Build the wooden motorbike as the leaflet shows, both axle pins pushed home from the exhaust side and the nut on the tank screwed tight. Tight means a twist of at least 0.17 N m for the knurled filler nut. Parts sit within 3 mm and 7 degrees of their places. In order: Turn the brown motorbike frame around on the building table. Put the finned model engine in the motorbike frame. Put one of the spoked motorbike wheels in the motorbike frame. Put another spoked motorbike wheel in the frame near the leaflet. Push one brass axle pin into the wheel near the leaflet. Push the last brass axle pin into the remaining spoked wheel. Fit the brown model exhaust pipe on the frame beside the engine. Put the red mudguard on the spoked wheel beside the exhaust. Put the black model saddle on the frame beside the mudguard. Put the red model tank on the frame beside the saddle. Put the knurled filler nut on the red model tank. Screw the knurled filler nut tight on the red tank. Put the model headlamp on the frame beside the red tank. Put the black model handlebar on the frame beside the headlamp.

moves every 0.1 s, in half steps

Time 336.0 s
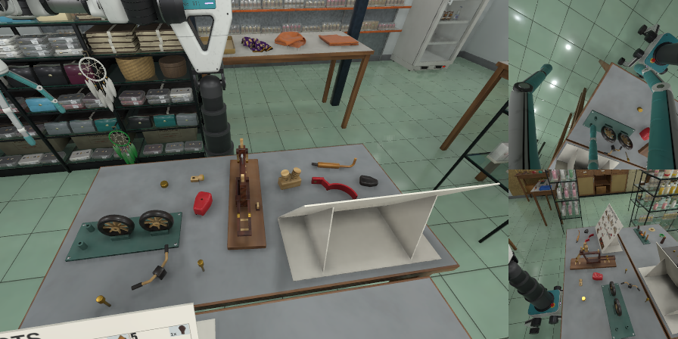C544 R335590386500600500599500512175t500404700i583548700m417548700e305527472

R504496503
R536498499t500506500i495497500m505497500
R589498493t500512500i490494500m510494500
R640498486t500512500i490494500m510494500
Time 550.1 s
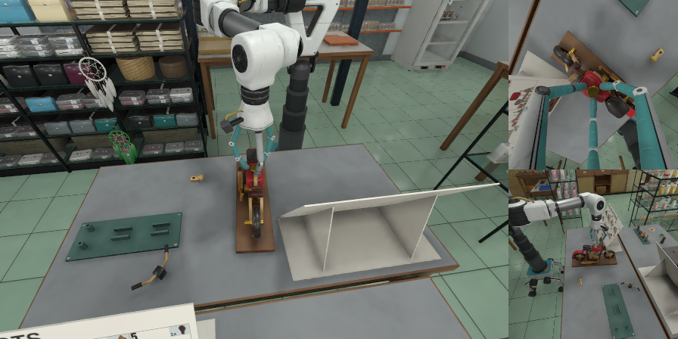C544 R499606359500600500475500597031t500478700i518511700m481511699e468527446

hold
hold
hold
Rt500505500i496497500m503498500
hold
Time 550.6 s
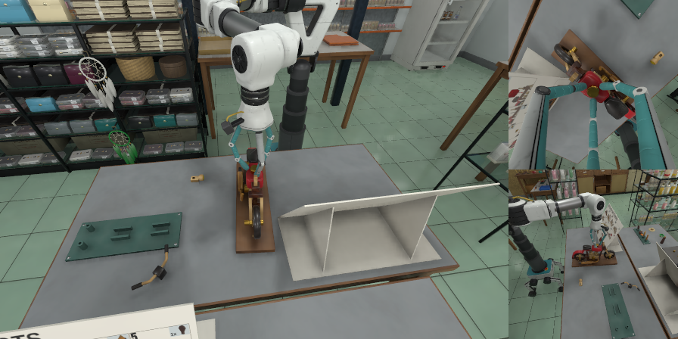C544 R499606359500600500473500596029t500479700i518510700m481511699e468527446

Rt500505500i496497500m503498501
R502496504500506500500t500503500i497498500m503498501
R502498504500540500500t500501500i499500500m500500501
R504500503500576500500t500506498i492496497m506497497
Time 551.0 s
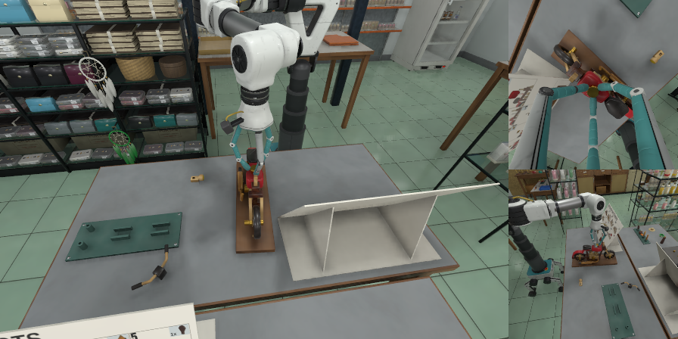C544 R499606359500600500474500597022t500483700i515508700m484509700e468527446

R504502503500606500500t500510496i487493495m512493495
R502500504500614500500t500511496i486492495m512492495e503502501
R502500504498600501500t500511496i485492494m511490495
R502498504498580501500t500512496i483491493m513489494
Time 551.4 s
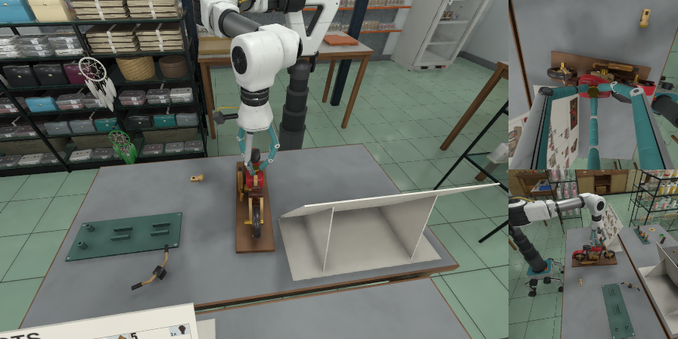C544 R499607359500600500537500593019t500485699i514508699m487509699e468527446

R502500504500564500500i484491494m512490495
R502498504500556500500i485491494
R502498504500554500500
R504498503500554500500t500513496i483490493m514489494
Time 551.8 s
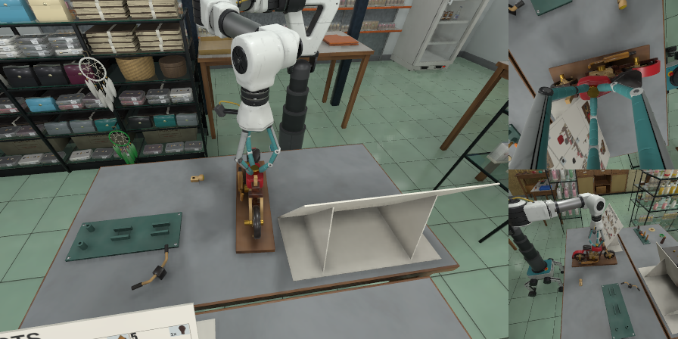C544 R499607359500600500564500577018t500485699i513508699m487509699e468528446

R502498504500554500500t500512496i485491494m512490495e505498497
R504498503500554500500m511490495
R504498503500554500500i484490494m512489495
R504498503500556500500i485491494m511490495
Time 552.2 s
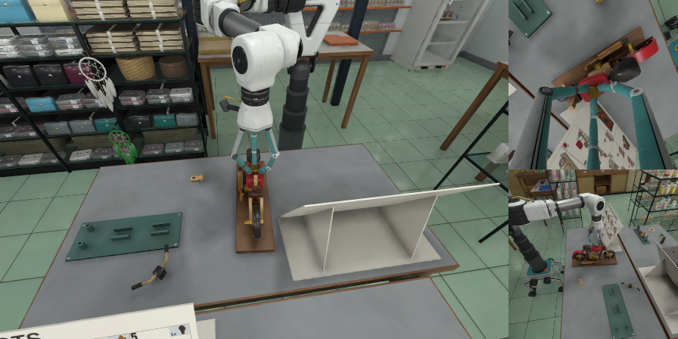C544 R499607359500600500586500551018t500484699i513508699m487509699e468527446

R502498504500556500500t500513496i484491494m512489495
R502498504500554500500t500515495i482489493m515488494
R502498504500554500500t500517494i479488491m517487492
R501498502500554500500t500515495i482489493m514488494e509496495
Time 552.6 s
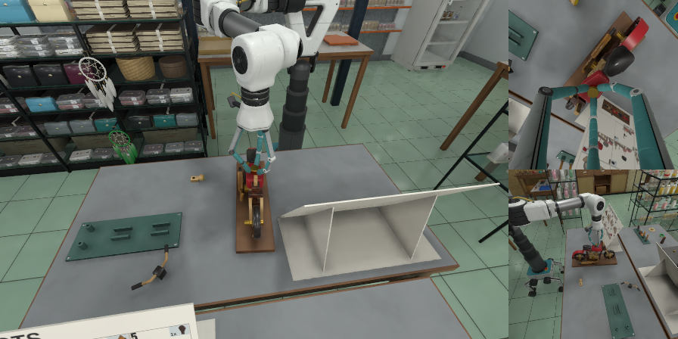C544 R499607359500600500597500525018t500484699i513507699m487508699e468527446

R501498502500552500500t500512496i485491494m511490495
R502498504500546500500t500513496i484491494m512489495
R502498504500532500500t500512496i485491494m511489495
hold
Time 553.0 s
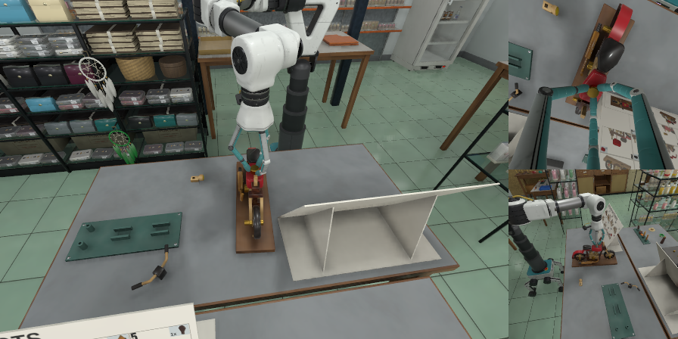C544 R499607359500600500600500494018t500484699i513507699m486509699e468526446

hold
Rt500514495i483490493m513488494
Rt500516495i481489492m515486493
Rt500518494i478488491m517485492
Rt500509497i489494496m509492496
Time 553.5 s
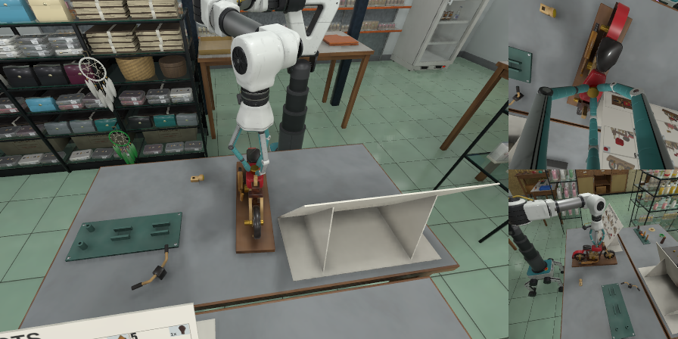C544 R499607359500600500600500492018t500484699i513507699m487508699e468526446

R501494502t500499500i501500500m500500501
R501488502498476501500i501500500m499501500
R502482504498432501500t500498500i501501500m499501500
R502478504498388501500t500498500i501501500m498501500
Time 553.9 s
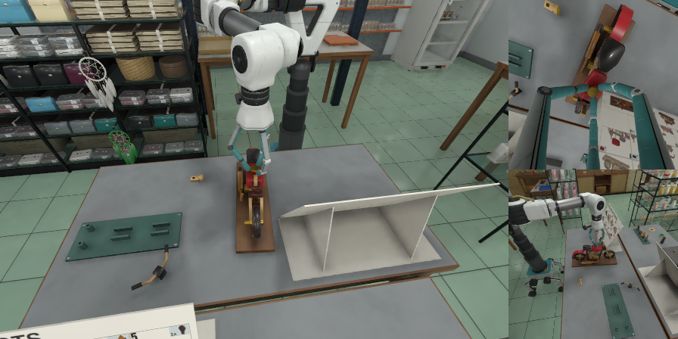C544 R499606359500600500600500504023t500482699i515509699m485510699e468526446

R502482504500364500500m498501500e505500497
R502490504500356500500i501500500e505498497
R502496504500354500500t500499500i502501500m499500500e504504498
R502502504500352500500t500498500i502501500m499500500
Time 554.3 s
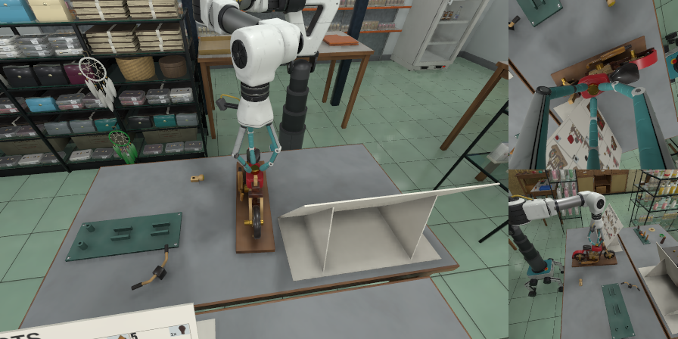C544 R499604359500600500567500574026t500481699i517509699m483510699e468526446

R502508504500352500500i502501500m498500500e504512500
R502512504500378500500e507508496
R504508503500422500500e506504499
Re505508497
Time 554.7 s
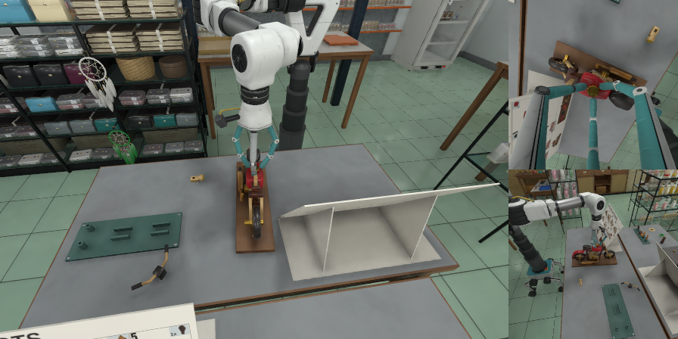C544 R499606359500600500502500600030t500479699i518510699m481511699e468527446

R502498504
hold
hold
hold
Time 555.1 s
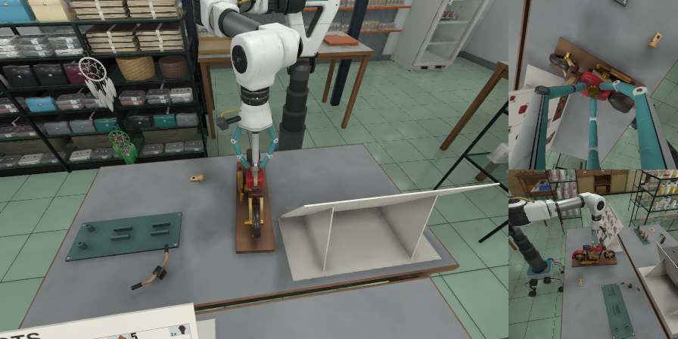C544 R499606359500600500497500600030t500479699i518510699m481511699e468527446

hold
Rt500503500i496498500m504498500
R502498504498500501500
Rt500503500i496498500
R502498504498502501500t500503500i497498500m503498500
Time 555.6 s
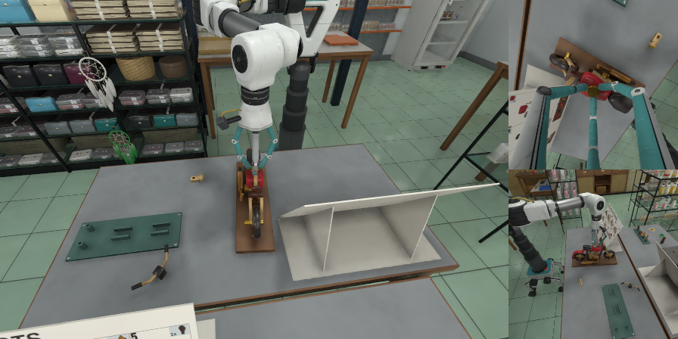C544 R499606359500600500497500600023t500482699i515509700m485509699e467527446

R502498504500518500500t500503500i501500500
R501500502500534500500t500503499i493496498m506497498
R502502504500548500500t500507497i487493495m511493495
R502502504500554500500t500509497i485492495m512492495
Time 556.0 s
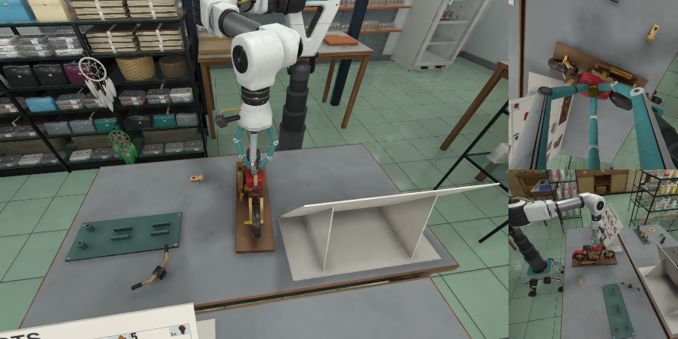C544 R499607359500600500508500600020t500483699i515508699m486509699e468528446

R502500504500554500500t500510497i484492494m513490495e507502496
R501500502500554500500t500511497i483493494m513489495
R501500502500554500500t500513496i480493493m514487494
R501500502500556500500t500514495i478492491m516485492
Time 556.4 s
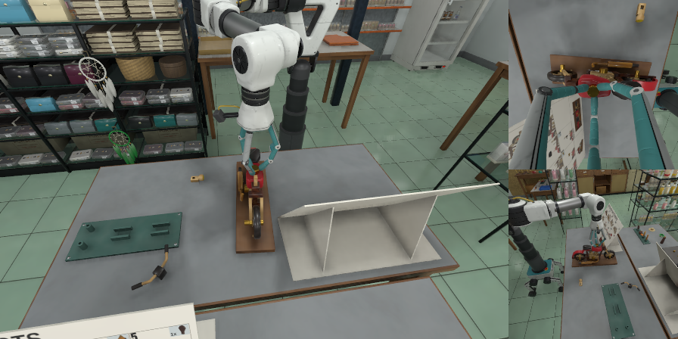C544 R499607359500600500542500591018t500484698i514506699m488510698e468528446

R499500503500556500500t500515495i477491491m517484492
R499498503500556500500m516483492e504500498
R500498504500554500500i476492491
R500498504500554500500
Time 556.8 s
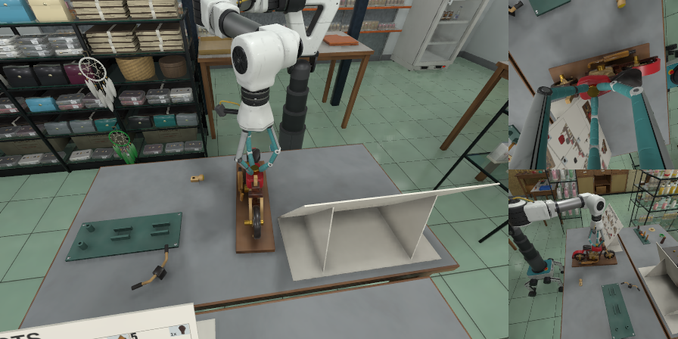C544 R499607359500600500568500573018t500484698i514506699m489510698e468528446

R500498504500556500500i476493491m515481492
R500498504500556500500
R500500504500556500500i474495491m514481492e505498497
R501498506500556500500
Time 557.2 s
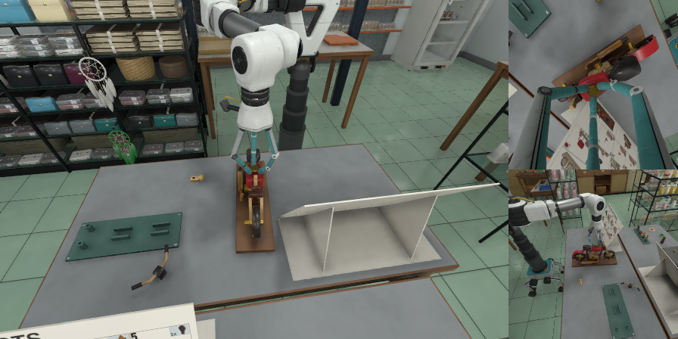C544 R499607358500600500587500549018t500484698i516505699m488507698e468528446

R501498506500554500500i473497491m515485492
R502498504500550500500
R503498501500534500500i476500492m518482491
Ri475501492m516480491
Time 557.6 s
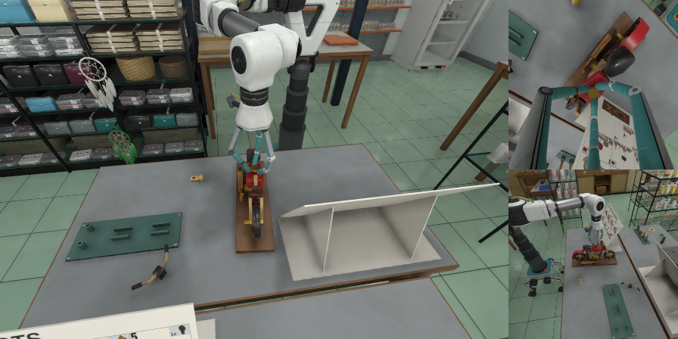C544 R499607359500600500597500523017t500485698i514503698m488510698e468527446

Ri474502491m516478491
Ri473503491m515478491
hold
Ri473505491m514477491
R505498502500506500500
R505498502500514500500i473505492m514476491
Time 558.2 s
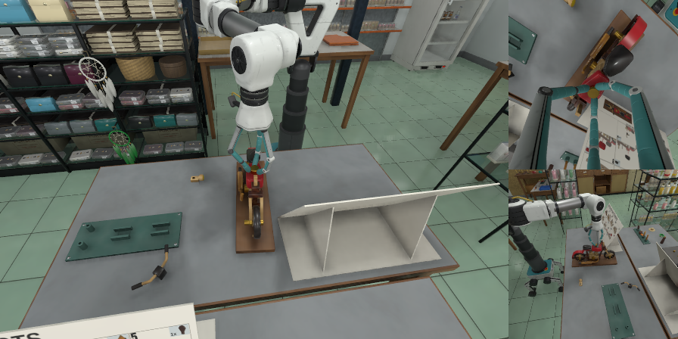C544 R499607359500600500598500520017t500485698i514503698m487510698e468527446

R505498502500522500500
R504498500500526500500m514475491
R504498500498522501500
hold
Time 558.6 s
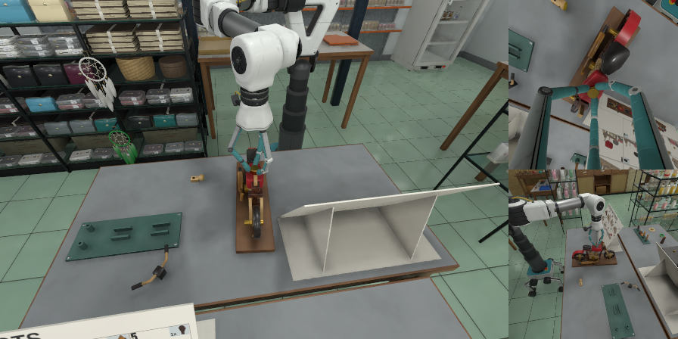C544 R499607359500600500600500508017t500485698i514502698m487510698e468527446

R503498501500508500500
R503498501500504500500
hold
hold
